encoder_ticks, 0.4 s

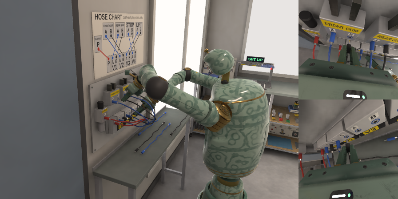R joints 110 22 -104 105 -146 61 -83, 581 25 208, 64 39 -66, 0 -86 -51, 12. L joints 137 39 -110 109 -124 83 -132, 581 169 343, 65 0 -76, -1 -100 0, 12. Torso joints 282. Base. Camera -47 1267 773, 38 -87 -32, -91 -41 3
3294,2296,864,3242,383,2742,1106,12,3604,2492,796,3287,637,2988,546,12,282,0,0,2048

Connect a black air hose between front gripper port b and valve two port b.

3289,2289,866,3204,406,2720,1082,0,3591,2478,797,3250,642,2976,529,0,282,0,0,2048
